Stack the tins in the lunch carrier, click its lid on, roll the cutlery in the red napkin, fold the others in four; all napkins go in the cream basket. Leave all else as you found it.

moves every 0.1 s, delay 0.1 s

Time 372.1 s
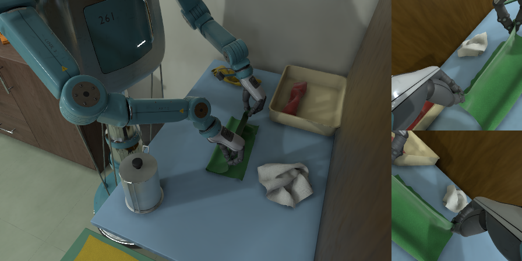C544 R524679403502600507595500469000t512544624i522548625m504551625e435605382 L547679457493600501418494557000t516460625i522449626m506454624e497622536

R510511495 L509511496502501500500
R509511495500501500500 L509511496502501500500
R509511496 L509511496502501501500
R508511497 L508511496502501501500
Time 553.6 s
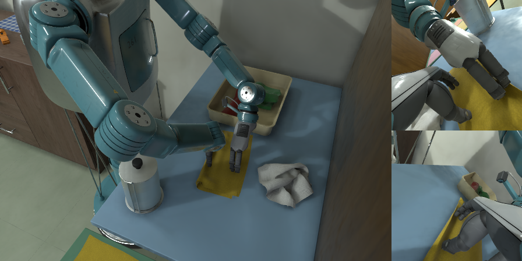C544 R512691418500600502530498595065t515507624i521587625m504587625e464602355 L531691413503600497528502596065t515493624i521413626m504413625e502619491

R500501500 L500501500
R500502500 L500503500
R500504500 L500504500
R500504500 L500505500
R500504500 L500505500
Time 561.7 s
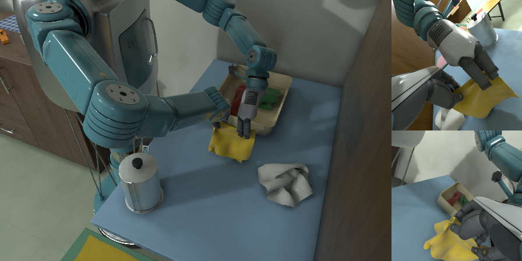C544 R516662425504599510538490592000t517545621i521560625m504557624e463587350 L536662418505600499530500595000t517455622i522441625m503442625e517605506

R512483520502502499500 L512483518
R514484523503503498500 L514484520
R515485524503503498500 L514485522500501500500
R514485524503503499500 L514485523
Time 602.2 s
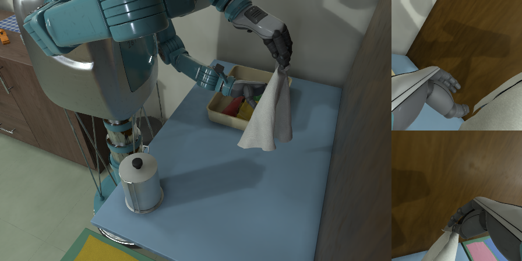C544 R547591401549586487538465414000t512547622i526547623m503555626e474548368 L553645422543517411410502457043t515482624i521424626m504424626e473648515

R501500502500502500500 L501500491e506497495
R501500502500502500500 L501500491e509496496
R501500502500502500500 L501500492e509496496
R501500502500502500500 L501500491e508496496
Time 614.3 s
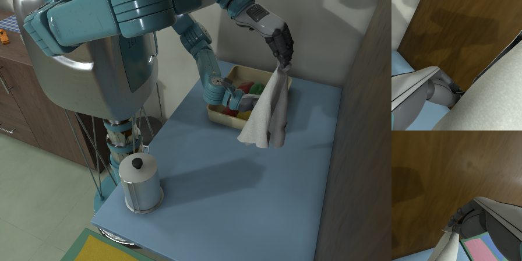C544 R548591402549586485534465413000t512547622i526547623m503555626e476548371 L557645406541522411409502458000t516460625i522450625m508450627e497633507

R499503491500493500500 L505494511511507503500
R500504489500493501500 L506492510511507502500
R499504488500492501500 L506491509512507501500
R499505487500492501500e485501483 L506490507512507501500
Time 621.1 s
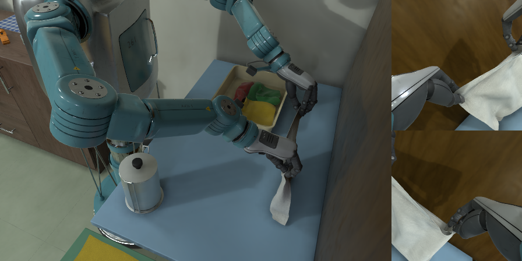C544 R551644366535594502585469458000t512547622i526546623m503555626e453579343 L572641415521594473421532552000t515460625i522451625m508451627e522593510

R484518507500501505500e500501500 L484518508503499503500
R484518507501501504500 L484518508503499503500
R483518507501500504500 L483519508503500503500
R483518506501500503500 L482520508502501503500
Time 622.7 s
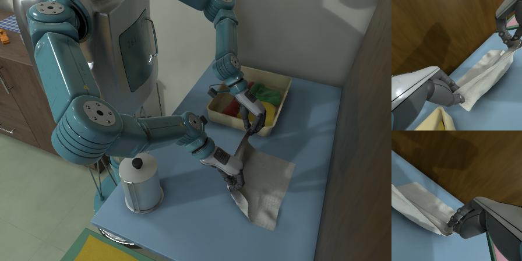C544 R522676379514599503588489453000t512547622i526546623m503555626e452591343 L542674429504599485417512555000t515460625i522451625m508451627e518609520

R484516507499503504500 L483518508503499502500
R484516507500503503500 L483517508503498502500
R485514506500502503500 L484515507503498501500
R485513506500502503500 L484515508503498501500
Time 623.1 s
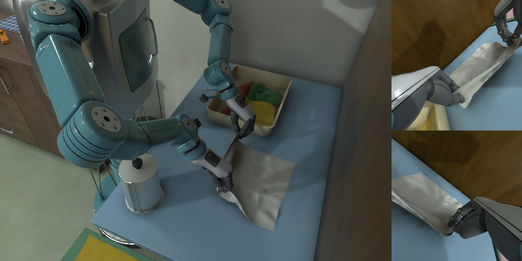C544 R515683382510600502586493450000t512547622i526546623m503555626e452595345 L535682432502599488416508554000t515460625i522451625m508451627e516613521

R485513507499502503500e504506504 L484514507503498501500
R486511506499502503500e505505504 L486513507503498501500
R488510505 L488511506503498500500
R492507503500501502500 L491508504
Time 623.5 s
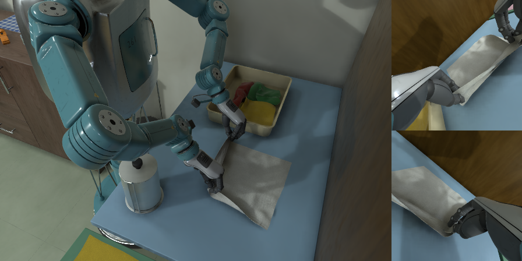C544 R508688385506600501585496448000t512547622i526546623m503555626e453599346 L528688435501600492414505551000t515460625i522451625m508451627e513618521

R495504501 L495505503502499500500
R498502500 Le501498498
R499501500
hold
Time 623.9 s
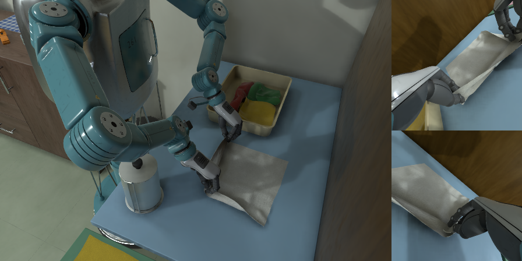C544 R507689386505600501585497447000t512547622i526546623m503555626e453599347 L526689436501600494414504550000t515460625i522451625m508451627e513619521

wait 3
R500500499500501500500t505517492i494492496m502489495 L500500500t503471486i497518491m497511493
Rt504506497i495499499m501495497 Lt502484493i499508496m497504496
R500501500t503492502i497507501m501501499 L500501501500500501500t500496498i499498499m497498498
Rt504485503i500512502m500504499 Lt500507499i499489500m497490499
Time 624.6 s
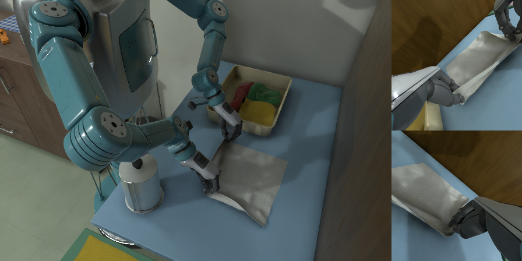C544 R506689386505600501584497447000t511547621i523548624m504557627e453600347 L526689436501600494414504550000t515460625i522451625m507450626e513618521

Rt506485504i499512502m501501498 L500501500t500503500i499494500m498494500
R500500500t505484502i498513501m500506499 Lt500510500i499490500m499489500
R498499500500501500500t501494501i499505500m500503500 L497499499t500504500i500496500m500496500
R496498500500502500500t500495500i500505500m500506500 L495498501t500508500i500492500m500492500
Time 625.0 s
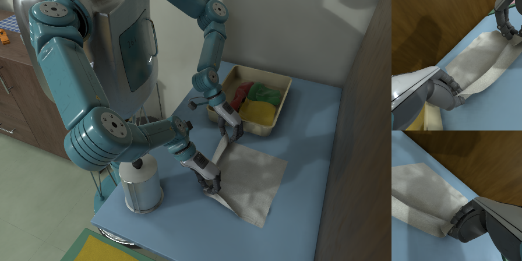C544 R506690386505600501584497446013t515533625i521561626m504560625e453600347 L526690436500600494414503550007t515464624i521442625m504442625e513619521

R494496499500502501500 L493497503t500503500i500497500m500497500
R492495498499503502500t499497500i500503500m500504500 L491496504501500500500t500506500i500495500m500495500
R491494498499503502500t500497500i500503500m500504500 L489495503i500497500m500497500
R491493497500503502500t500497500 L490494503501500500500t500505500i500496500m500496500
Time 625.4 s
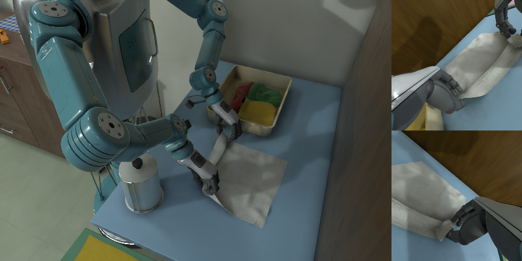C544 R504688385503600500582498444023t515528625i521566626m504566625e452599346 L523689437500600494414503550019t515470624i521436625m504436625e513619522

R494491496500501502500t500497500i500503500m500503500 L493492501501500499500t500504500i500496500m500496500
R499489495 L499489498502499499500
R503486493499498500500t500497500i500503500m500503500 L504486495502498500500t500504500i500497500m500497500
R504484492499497500500e495486494 L507484493502498500500e506489491
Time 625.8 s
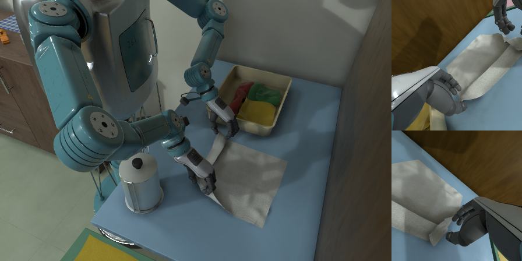C544 R501684383501600500581499442030t515525625i521569626m504569625e450597344 L520685438501600496413503550029t515475624i521431625m504431625e513618522

R507485492499497500500t500497500i500503500m500503500 L510485492502498500500i500497500m500497500e506488490
R510489492500496499500 L513489491i500498500m500498500
R512495491500496499500i500501500m500501500 L517494489501499500500t501501500
R515500491500496500500 L520499488501498500500
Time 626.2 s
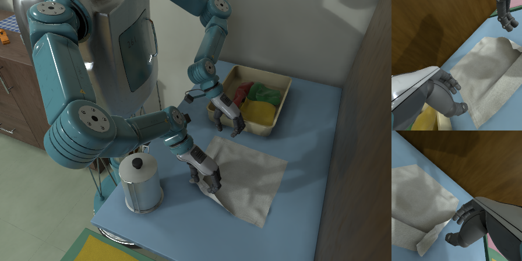C544 R504678380502600499584498446036t515522625i521572626m504572625e448592342 L525679434501600499412502548035t515478624i521428625m504428625e515614518

R517504491500496500500 L522503487
R518506491500496500500 L523505487500499500500
R517506492500496500500 L522505487499499500500
R516505492500497500500 L521505488e498497485
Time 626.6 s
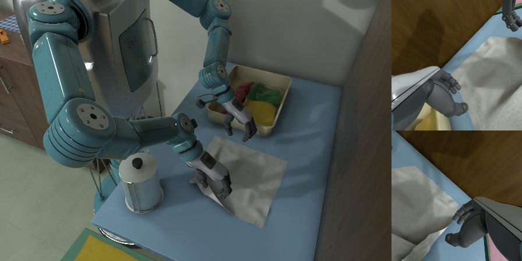C544 R512680376501600499588498452036t515521625i521572626m504573625e449591342 L535680428501600500411501545036t515478624i521428625m504428625e514613511

R514505493500497500500 L518505490500499500500
R510504495 L513503492
R505502497 L507502496
hold
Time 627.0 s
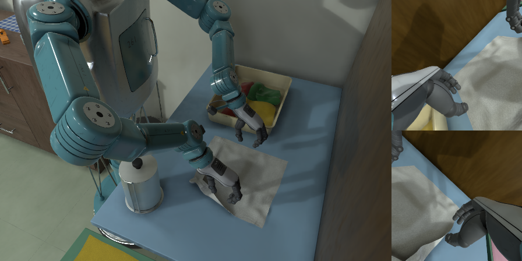C544 R517682373501600499589499455036t515521625i521572626m504573625e451591343 L542682424501600499410501545036t515478624i521428625m504428625e513612506

R500500500
hold
L500500500
R500501501 L500501500t500501500
R501502504e505499502 L500502500
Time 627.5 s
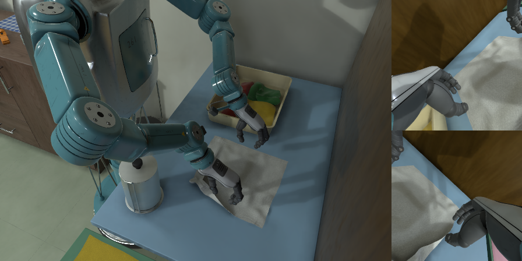C544 R517682373501600499589498455036t515521625i521572626m504573625e451592343 L542682424501600499410501545036t515478624i521428625m504428625e513612506

R502504508500499500500t500499500i500501500m500501500 L500504500t500502500i500499500m500499500
R503506511 L501506500t500501500
R503508512t500498500i500502500m500502500 L501507500t500502500i500498500m500498500
R504508512 L501508501
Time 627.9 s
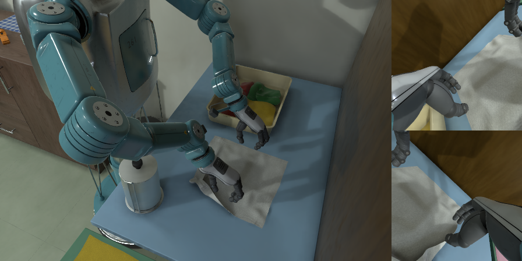C544 R518684377501600499590498456038t515520625i521573626m504574625e455593346 L542684424501600499410501545038t515480624i521427625m504426625e513614505

R503509509 L501508501
R501510505 L500509500
R500510501 L500510500
R499511500 L500510501
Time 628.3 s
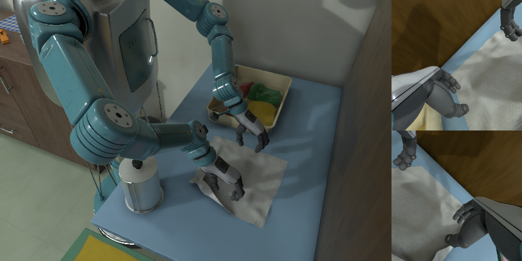C544 R519689380501600499590498455040t515519625i521574626m504575625e457596348 L543688425501600499411501545040t515481624i521425625m504425625e511616505

R499509498 L501508501
R498506496 L500506501
R497503494 L500504500
R496502492e497497497 L500503500
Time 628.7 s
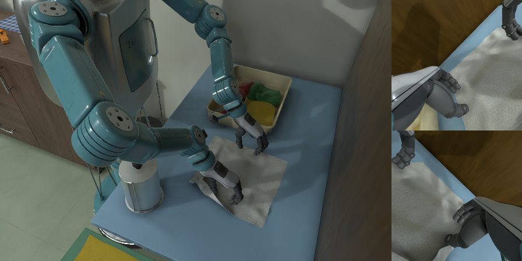C544 R519691379501600499590498456040t515519625i521574626m504575625e457598348 L543691425501600499411501545040t515481624i521425625m504425625e510617504

R496501492 L500502500
R496501492 L500502500
R496501493 L500502500
R497501494
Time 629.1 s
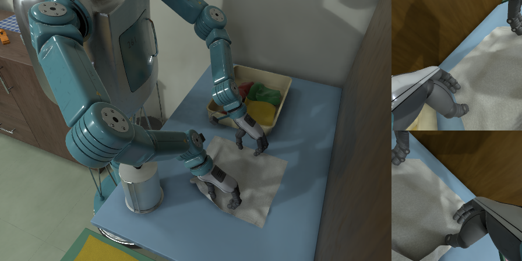C544 R517692375501600499590498456040t515519625i521574626m504575625e454597346 L543692425501600499410501544040t515481624i521425625m504425625e510617504

L500501500
hold
R500500499
hold
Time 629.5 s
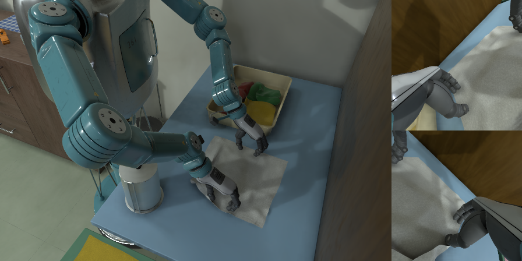C544 R516692374501600499590498456040t515519625i521574626m504575625e454597346 L543692425501600499410501545040t515481624i521425625m504425625e510618504

hold
R500501500
R500502500 L500502500
R500503501 L500503500
R500503500 L500504500
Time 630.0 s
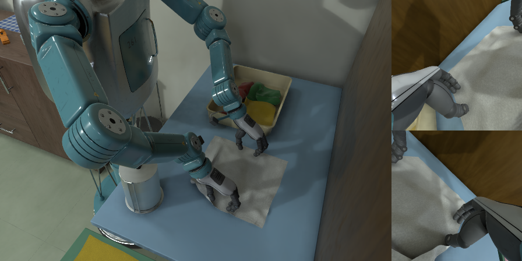C544 R516692374501600499590498456040t515519625i521574626m504575625e454597346 L543693425501600499410501545040t515481624i521425625m504425625e510618504

R500504500 L500504500
Rt501500500
Rt501503500i500498500 Lt500496500i500502500m500501500
R500503500t502509499i500494499m500497500 Lt501487498i500508499m500504499
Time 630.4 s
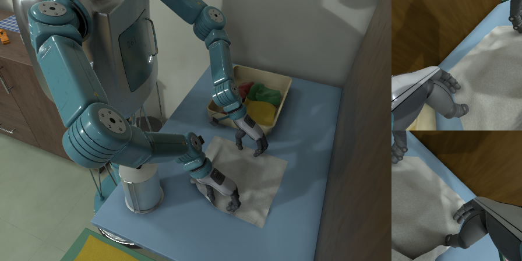C544 R516693374501600499590499456040t514519624i521574626m504575625e454597346 L543693425501600499411501545040t515481624i521426625m504426625e509618504

Rt502516497i500490498m500495499 Lt502477495i499514497m501507498
Rt502518496i499489497m500494498 Lt503476494i499515496m501508498
R500502499t502518495i499488497m500493498 Lt502481495i499513497m500508499
Rt501509498i500494499 Lt500495499i500505499
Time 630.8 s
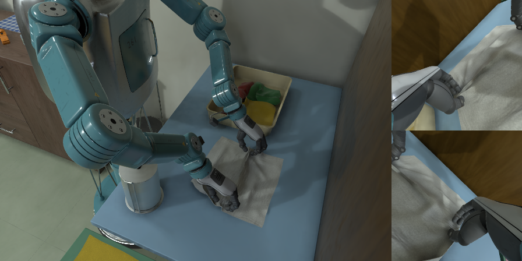C544 R516693374501600499590499456017t516535621i521564623m504570624e454597346 L543693425501600499410501545008t517459619i520440622m505433623e509618504

R500501500t500500501i500499501m500498501 L500502501t499503502i500500501m500502501
R500502500t499494503i500503502 L500503500t499506503i501498502m500500502
R500502500t499493503 Lt499507503
R500503500m500500501 Lt499506502i501497502
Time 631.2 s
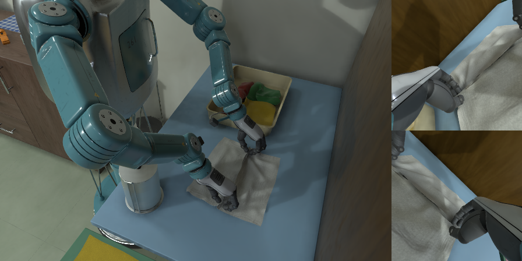C544 R516693374502600499590498456010t516538622i520560623m504566624e454598346 L543693425501600499411502545006t516460621i521442623m504438623e509618504

Rt499495502 L499504501t499505502m500500502
Rt499495502i501503501 Li500497501m500499501
Rt499494502m500500501 Lt500504501i500497501m500499501
Rt499492502i501504501m500501501 Lt500507501i500495501m500496501
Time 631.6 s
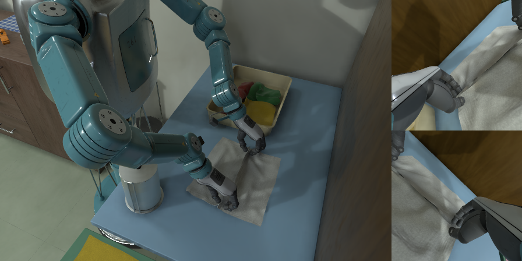C544 R517693374502600499590498455012t516537622i521561624m504565624e454598346 L543693425501600499411502545009t516463622i521440624m504438624e509618504

Rt499490502i500506501m500503501 L500504501t500510502i500493501m500494501
Rt499489502i500506501 Lt500511502i500492501m500494501
R499503500t499489502i500505501m500503501 L500504501t499510502i500492501m500494501
Rt500489502i500504501m500503501 L500504501t499510502i500494501
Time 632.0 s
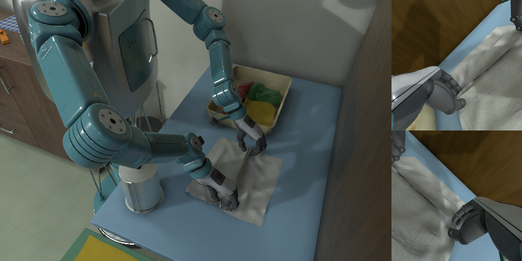C544 R517693374502600499590498456020t515532623i521567625m504567625e454598346 L543693425501600499411502545020t516468623i521434625m504434625e509618504

Rt500489501 Lt499510502m500497501
Rt500490501i500501500 L500504501t500510502m500498501
Rt500493501i500497500m500499500 L499504501t500501500i500499500m500499500
Rt500503500i500496499m500498499 L499504501t501493499i500505499m500502499
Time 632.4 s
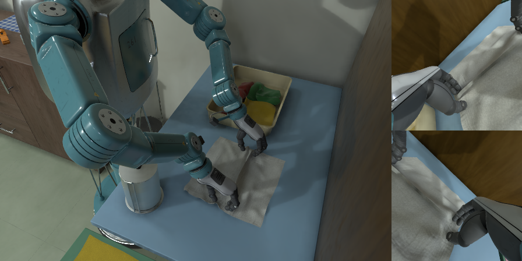C544 R517693374502600499590498456029t515525624i521569626m504569626e454597346 L543693425501600499410501545029t515473624i521429626m504430625e509618504

R498503500t501514497i500491497m500495498 L499503501500500499500t502484496i500511498m500505499
Rt502524493i499486495m500493497 L500503501t503475492i499516496m500508498
Rt503527491i499485495m500492497 L501503500t503476491i499515495m500508497
Ri499489496m500494498 Li499511496m500507498
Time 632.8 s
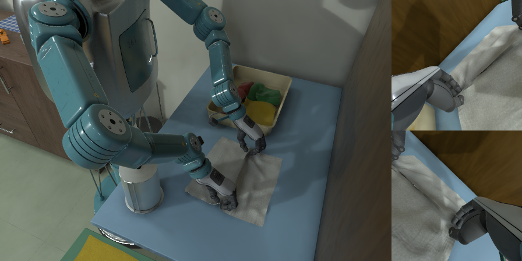C544 R516693374501600499590499456001t516543619i520556622m504562623e454598346 L543693425502600499411502545001t517456620i520441623m504438623e509618504

R500501500i500491497m500495499 L500502501t501487495i500510497m500505499
R501502500500500499500t502511496i500489497m500496500 Lt501487494
Rm500496500 L500503500t501486494i500512496m500505499
R500503500t502512495i499488496m501496499 L500504500t501485493i500513495
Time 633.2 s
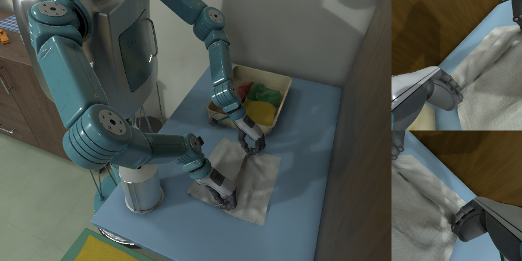C544 R516693374502600499590498455000t516547619i521555622m504558622e454598346 L543693425502600499411502545000t517455620i521441624m504440623e509618504

Rt502512495i499488496m501495499 L500504500500500500500m500505498
Lt501484493i499514495m500505498
R499504499t503513494m500495499 L500503500
R499504499500500500500t503514494i500487495
Rm500495498 Li500515495m501506499
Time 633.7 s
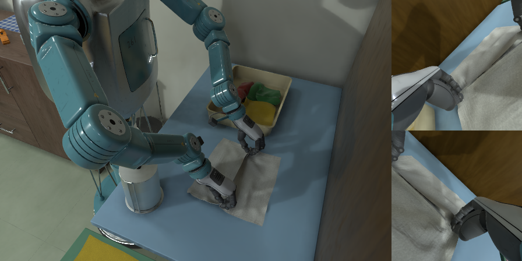C544 R517693374503600499590497456000t515547620i520554623m505555623e454598346 L543693425502600498411503545000t517455620i520441624m504441623e509618504

Rt503515493i499487494 L501504501m501506498
Rt503515493i498486494m500494498 Lt501483492
L500504501500500500500t501482492i499515494m500506498
hold
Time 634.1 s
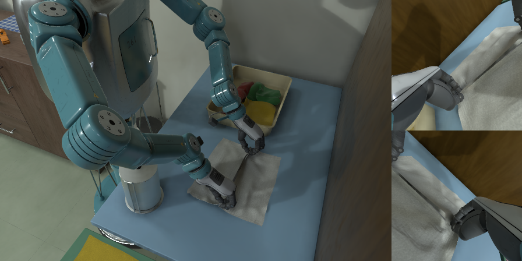C544 R517693374503600499590497456000t515547620i521554624m504554623e453598346 L543693425503600498411503545000t517455621i521441624m504442624e509618504

Rt503516493
Li500516494
R499504499m500494498 Lm500506497
R499502499t503517492i499485493 L501502501
R499500499 L500500501t501481491
R499497499m501494497 L500497501m501507497
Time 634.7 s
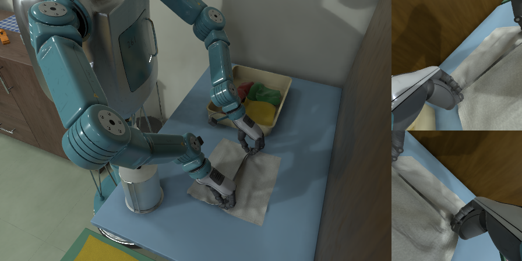C544 R517693374503600499590497456000t515548621i521554624m504554624e453598346 L543693425503600498411504545000t517455621i521441625m504442624e509619505

R499493499 L500493501
R499490500501500499500 L501490500499499501500i499517493
R500489500 L501489500
R500489500 L500489500
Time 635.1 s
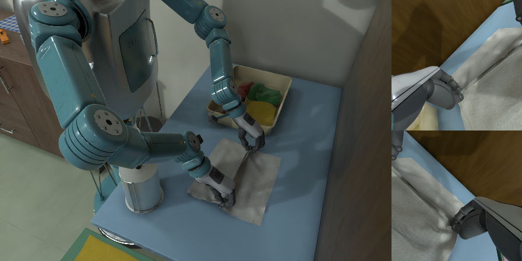C544 R516690374503600500589497455000t514548620i521554624m504554624e452597345 L543690425502600498410503544000t517455621i521441625m504442624e510618506

R500489500501500500500 L500489500499500500500
R500488500 L500488501
R501485501 L501485502
R502482501500499499500e498489497 L502482502
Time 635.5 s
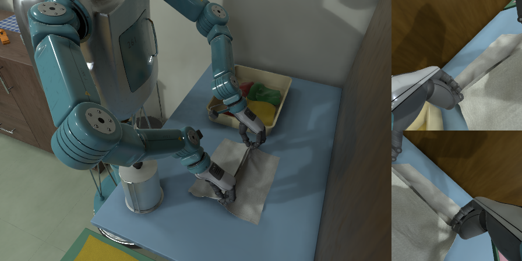C544 R516685374504600501590497456000t514548620i521554624m504554624e450594343 L543685425502600497410503544000t517455621i521441625m504442624e512616508

R503480502e498488497 L502480502499501499500
R503479503499499499500e498489497 L502478503
R503477503e498489497 L502477503499501499500
R504477502499499498500e497489497 L503477503500501499500
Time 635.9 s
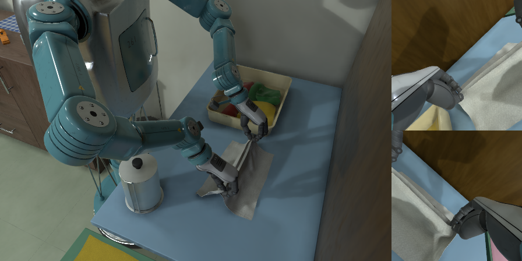C544 R517677375505600501590496457000t514548620i521554624m504554624e449589342 L544677426503600495411505545000t517455621i521441625m504442624e515612511

R504477502 L503477503500501499500
R504477503500499499500 L502478503499501499500e508487507
R505478503500499499500 L503478504499501499500
R506479502499499498500 L504479504500501499500
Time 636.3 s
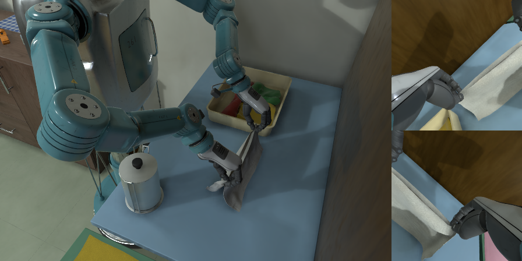C544 R519666376507600500590493458000t514548620i521554624m504554624e447584340 L545666428505600494412507546000t517455621i521441625m504442624e519606515

R507482502 L505482503500500498500
R508484503499500498500 L506484503499500498500
R509486503499500498500 L507486503499500498500
R510487503499500498500 L508487504499500498500
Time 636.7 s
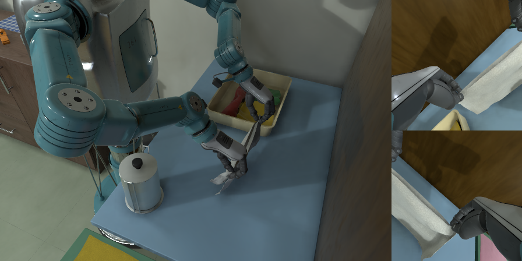C544 R522658377510599498590490458000t514548620i521554624m504554624e448582341 L547658429507600493412510546000t517455621i521441625m504442624e520603517

R509489502499500498500e506492502 L508488503
R508490502e505494502 L507490503499500499500
R506492502500500499500e504496502 L505492502499500499500
R504495501500500499500 L503495502499500499500
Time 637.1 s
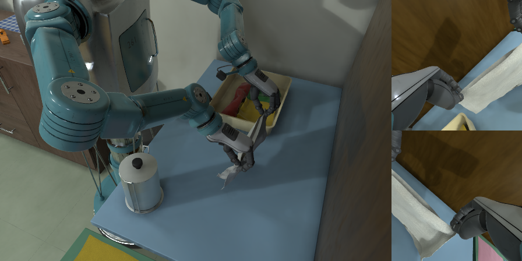C544 R526653378513599498590488459000t514548620i521554624m504554624e450579341 L550653431509599492412512546000t517455621i521441625m504442624e521600519

R502497501 L502498501
L501499500
hold
hold
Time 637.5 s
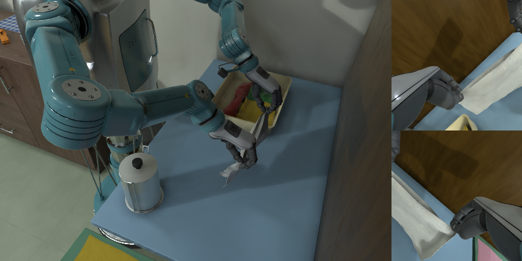C544 R527652378513599497590487459000t514548620i521554624m504554624e450579342 L551652431510599491412513546000t517455621i521441625m504442624e521600520

hold
hold
hold
hold
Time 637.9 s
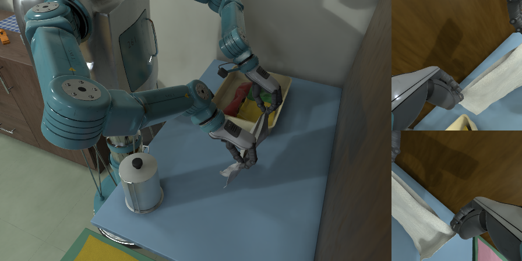C544 R527652378513599497590487459000t514548620i521554624m504554624e450579342 L551652431510599491412513546000t517455621i521441625m504442624e521600520

hold
hold
hold
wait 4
R498500500 L498500501
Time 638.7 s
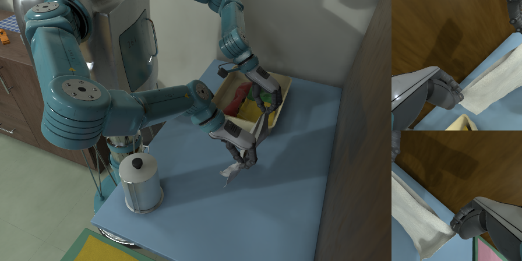C544 R527652378513599497590487459000t514548620i521554624m504554624e450579342 L551652431510599491412513546000t517455621i521441625m504442624e521600520

R496500502500501501500 L495500502
R491501504500503502500 L490501504
R487501506501503503500 L486502506501500500500
R483502507501504503500 L482502507501499500500e500500504
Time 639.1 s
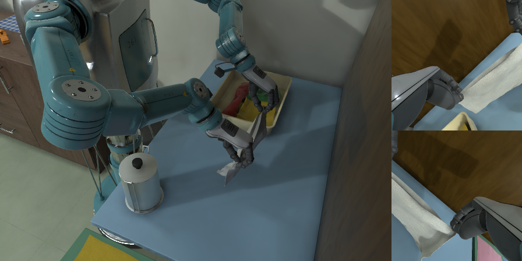C544 R524652379511599497589489456000t514548620i521554624m504554624e450579342 L548652432510599491412513546000t517455621i521441625m504442624e521601521

R481502507501504504500 L480502508501499500500
R480502508501504504500 L480501508501499500500
R480502509502505504500 L479502508
R480502509502505504500 L479502508501499501500
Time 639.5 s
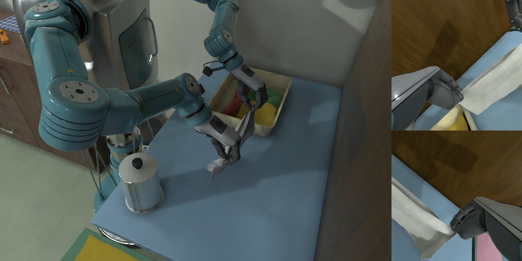C544 R516653383506600499587494451000t514548620i521554624m504554624e449580341 L540653435510599493412513545000t517455621i521441625m504442624e521602523

R480502508501505505500 L479502508
R480502508501505505500e502498501 L479502508e500501502
R481502508502504504500e502498501 L480502509502500500500
R482502508501504504500 L482502508
